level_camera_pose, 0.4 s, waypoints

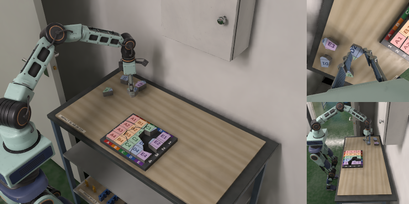R -150 1164 1476, 0 100 1, 10 1 -99, 45. Base. Camera 2094, -2 65 76, 100 3 0
R463791619500600501510501401045 B500500500

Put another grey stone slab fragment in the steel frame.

R472791580501600501508501400039
